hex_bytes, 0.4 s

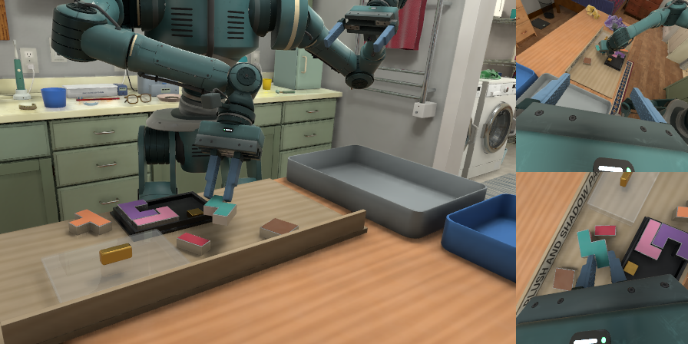R -54 272 661, -15 82 -55, -96 0 27, 24. L 211 24 964, -54 53 -65, -78 -2 63, 110. Base. Camera 355, 2 33 94, 100 -5 0

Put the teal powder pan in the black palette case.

740A7D7786177DEABAD64800800800800800800000800800800
